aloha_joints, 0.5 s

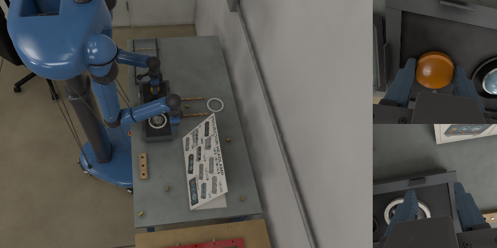R joints 0 -9 124 0 -114 0, 370 -215 142, 2 0 -100, 0 -100 0, 54. L joints -32 -17 121 1 -104 32, 288 84 86, -1 -1 -100, 0 -100 1, 54. Torso joints 784. Base. Camera 246 -1055 1587, 11 50 -86, 99 -13 6
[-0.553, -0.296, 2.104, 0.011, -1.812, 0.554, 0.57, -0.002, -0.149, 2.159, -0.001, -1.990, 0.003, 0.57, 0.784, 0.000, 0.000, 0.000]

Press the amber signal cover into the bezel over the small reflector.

[-0.548, -0.300, 2.078, 0.012, -1.782, 0.548, 0.47, -0.004, -0.146, 2.156, -0.001, -1.991, 0.004, 0.57, 0.784, 0.000, 0.000, 0.000]
